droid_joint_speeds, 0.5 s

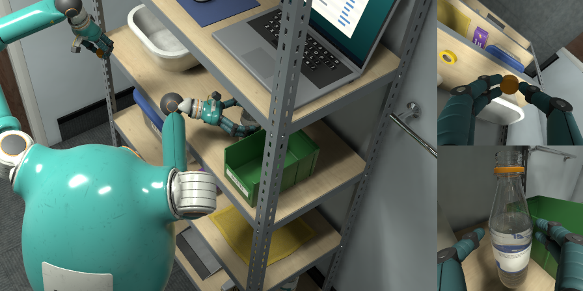R joints 39 -10 -7 117 82 103 -53, 406 -330 1065, 13 -98 -17, -99 -14 2, 81, tips 0 -50 146, 12 48 147, -12 48 147. L joints 106 67 -60 102 -81 90 139, 505 154 1154, 30 -17 -94, 24 97 -10, 24, tips 0 21 145, 12 -20 146, -12 -19 146. Torso joints 468. Camera -873 -434 2446, 64 10 -76, 18 -98 3

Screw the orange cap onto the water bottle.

[0.00, 0.00, 0.00, 0.00, 0.00, 0.00, 0.00, 0.46, 0.000, 0.012, 0.000, 0.000, -0.018, 0.000, 0.000, -0.018, 0.000, 0.00, 0.00, 0.00, 0.00, 0.00, 0.00, 0.00, 0.93, 0.000, 0.000, 0.000, 0.000, 0.000, 0.000, 0.000, 0.000, 0.000, 0.000]
